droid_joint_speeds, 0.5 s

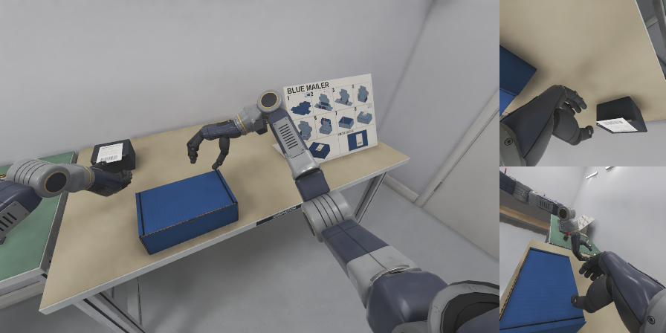R joints 9 70 -22 50 82 -92 -47, 600 -18 1007, -11 43 -89, 24 88 40, 45, tips 15 17 125, 21 77 126, 4 77 126, -12 77 122, -27 79 109. L joints 50 81 -83 78 70 -48 -136, 703 266 951, 99 1 -15, 14 39 91, 36, tips 15 -21 124, 21 -72 126, 4 -72 125, -13 -73 122, -28 -75 109. Torso joints 490. Base. Camera 118 -21 1363, 75 -20 -63, -26 -97 0

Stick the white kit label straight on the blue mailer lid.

[0.00, 0.00, 0.00, 0.00, 0.00, 0.00, 0.00, 0.53, 0.000, 0.000, 0.000, 0.000, 0.000, 0.000, 0.000, 0.000, 0.000, 0.000, 0.000, 0.000, 0.000, 0.000, 0.000, -0.01, -0.01, -0.25, -0.05, -0.50, 0.27, -0.35, 0.62, 0.000, 0.000, 0.000, 0.000, 0.000, 0.000, 0.000, 0.000, 0.000, 0.000, 0.000, 0.000, 0.000, 0.000, 0.000, 0.000, 0.000, 0.000, 0.000]
